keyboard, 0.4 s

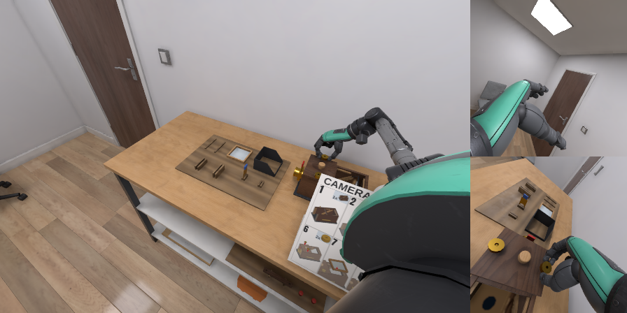R 359 522 595, 0 100 -1, -80 1 59, 22, tips 15 28 124, 23 65 125, 6 65 125, -10 41 66, -21 39 60. L -587 -13 16, 27 15 95, 85 44 -31, 96, tips 15 12 123, 21 -106 124, 4 -106 125, -13 -107 122, -28 -104 102. Base. Head -30 41. Camera 669, 0 66 75, 100 0 0

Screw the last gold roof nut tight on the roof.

R> e5 x16 thumb 0 4 -1 index 0 -1 0 middle 0 -1 0 ring 0 0 -1 little 0 1 -2
